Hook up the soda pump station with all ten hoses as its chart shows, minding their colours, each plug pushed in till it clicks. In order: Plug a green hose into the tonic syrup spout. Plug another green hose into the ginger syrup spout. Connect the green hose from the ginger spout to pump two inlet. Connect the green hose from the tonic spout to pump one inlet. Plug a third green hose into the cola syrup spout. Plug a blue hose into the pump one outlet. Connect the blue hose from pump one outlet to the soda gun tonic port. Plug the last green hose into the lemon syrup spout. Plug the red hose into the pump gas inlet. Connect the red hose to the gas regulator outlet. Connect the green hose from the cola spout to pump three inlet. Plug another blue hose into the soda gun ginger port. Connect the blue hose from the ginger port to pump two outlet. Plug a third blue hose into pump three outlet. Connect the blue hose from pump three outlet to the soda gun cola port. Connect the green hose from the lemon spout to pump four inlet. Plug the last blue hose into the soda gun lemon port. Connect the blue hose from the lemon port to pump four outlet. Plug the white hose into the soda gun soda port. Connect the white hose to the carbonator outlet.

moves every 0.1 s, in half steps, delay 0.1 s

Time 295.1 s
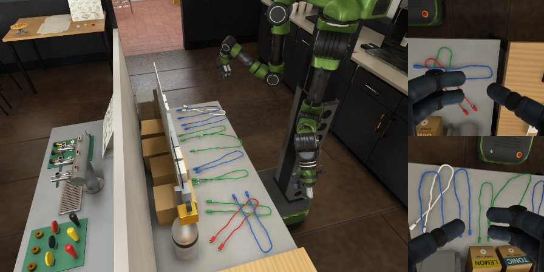C542 R532721646505598482543482411023t500479629i512520630m488520631e607703611 L597729411500600501515501401023t500521630i512481631m488480631e627703504

hold
hold
hold
hold
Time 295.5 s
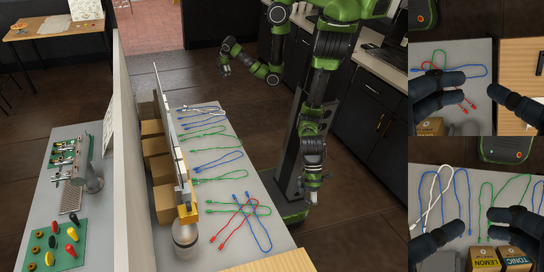C542 R532721646505598482543482411023t500479629i512520630m488520631e607703611 L599727405500600500510500400023t500521630i512481631m488480631e625703498

hold
hold
B503503500
B512511500
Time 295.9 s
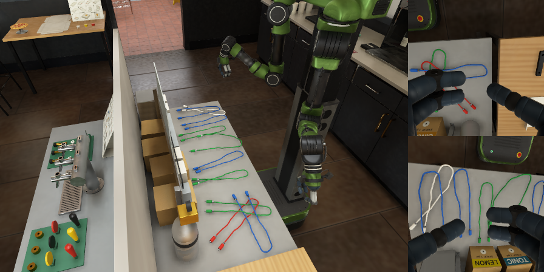C542 R532721646505598482543482411023t500479629i512520630m488520631e607703610 L599727405500600500510500400023t500521630i512481631m488480631e625703498

L501500498 B523522499
B532531499
B535534499
B533532499
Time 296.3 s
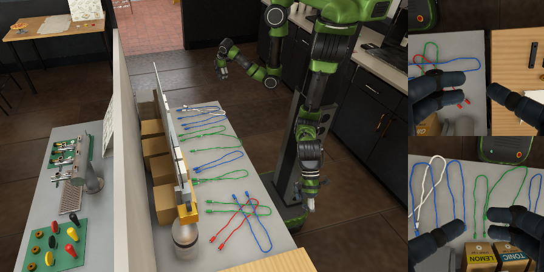C542 R523721632505598482543482411023t500479629i512520630m488520631e598703596 L589727391500600500509500400023t500521630i512481631m488480631e616703483

B526526500
B515515500
hold
hold
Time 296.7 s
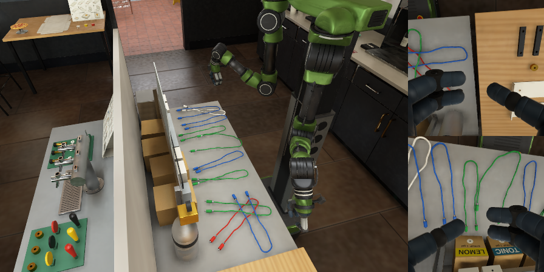C542 R516721620505598483542483411023t500479629i512520630m488520631e593703586 L583728379500600501509501400023t500521630i512481631m488480631e610703475

hold
hold
hold
hold
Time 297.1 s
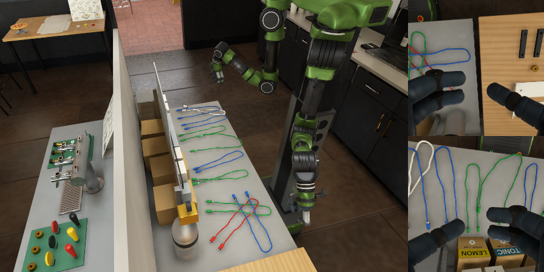C542 R519721624504598482542482411023t500479629i512520630m488520631e593703587 L585726383500600499509499400023t500521630i512481631m488480631e611703475

hold
hold
hold
hold
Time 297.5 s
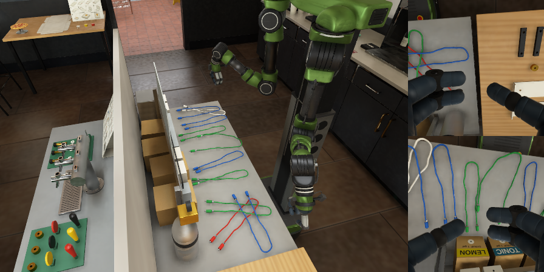C542 R517721622505598483542482411023t500479629i512520630m488520631e593703587 L584727381500600500509500400023t500521630i512481631m488480631e610703474

hold
hold
L496534502500486500500
L494568508500470500500
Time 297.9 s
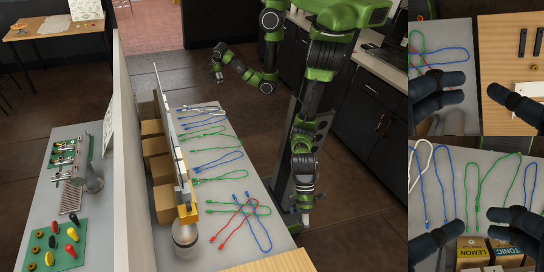C542 R518721623505598482542482411023t500479629i512520630m488520631e593703587 L584728382500600500511500401023t500521630i512481631m488480631e610703475

L491600515500456500500
L488612519500450500500
L487622520500446500500
L488624519500446500500
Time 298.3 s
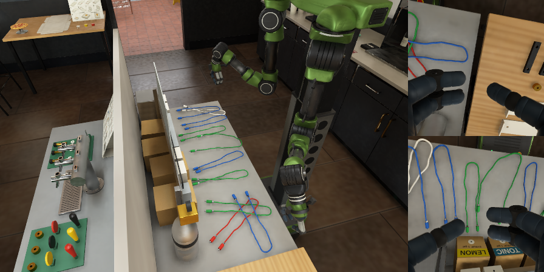C542 R518721623505598482542482411023t500479629i512520630m488520631e593703587 L582745384500600500536500407023t500521630i512481631m488480631e611703478

L487624517500444500500
L487624517500444500500
L487624517498444499500
L487624517498446499500
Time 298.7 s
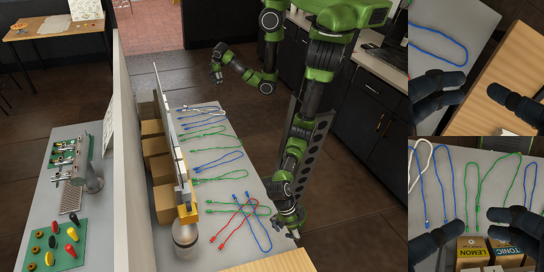C542 R518721623505598482542482411023t500479629i512520630m488520631e593703587 L579771388500600501569500427023t500521630i512481631m488480631e609703474

L487622520499444502500
L487620520499446502500
L487606520499450502500
L485586519500460500500
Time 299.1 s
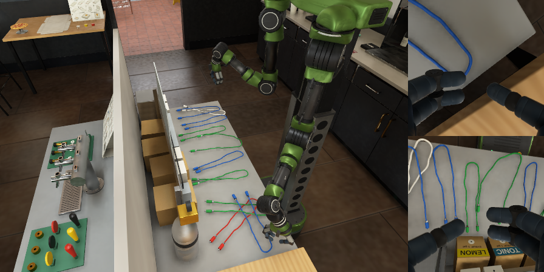C542 R518721623505598482542482411023t500479629i512520630m488520631e593703587 L576793391500600500589500454023t500521630i512481631m488480631e602701465

L489550514500474500500
L497522508
hold
hold
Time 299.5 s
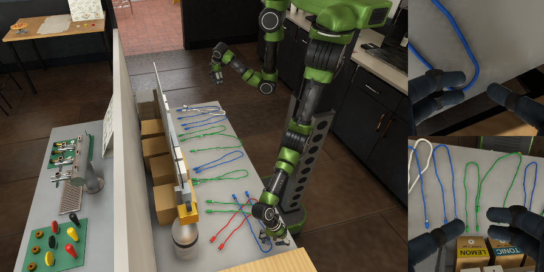C542 R518721623505598482542482411023t500479629i512520630m488520631e593703587 L574800393500600500593500464023t500521630i512481631m488480631e599700461

hold
L500510500t500497500i500503500m500503500
L500522500t500497498i500502499m500502499
L500530500t500498500i500502500m500502500
